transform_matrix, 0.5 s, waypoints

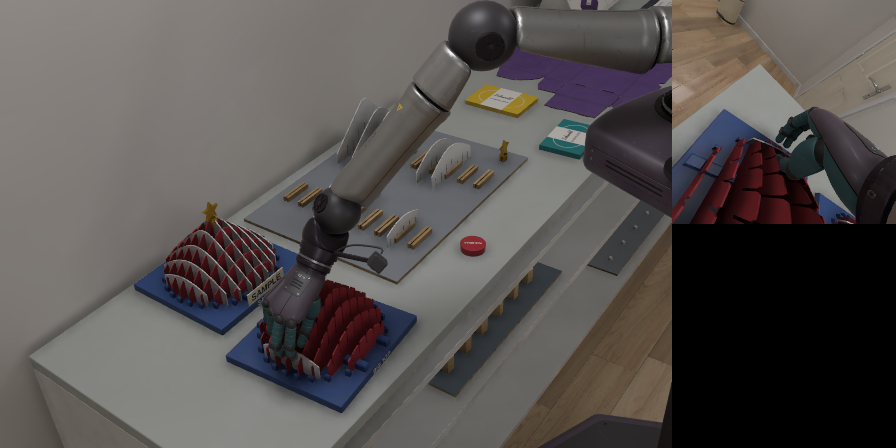R 261 648 69, 8 11 -99, -40 91 7, 17, tips 15 31 124, 24 63 125, 6 63 125, -10 40 66, -22 39 59. Base. Camera -657 1034 997, 73 -38 -57, -51 -86 -7
matrix: -0.911 -0.404 0.080 0.261 -0.394 0.912 0.114 0.648 -0.119 0.073 -0.990 0.069; gripper: 0.017; thumb: 0.015 0.031 0.124; index: 0.024 0.063 0.125; middle: 0.006 0.063 0.125; ring: -0.010 0.040 0.066; little: -0.022 0.039 0.059
base: 0.000 0.000 0.000

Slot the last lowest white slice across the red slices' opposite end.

matrix: -0.932 -0.353 0.085 0.269 -0.342 0.932 0.120 0.636 -0.121 0.083 -0.989 0.161; middle: 0.006 0.062 0.125
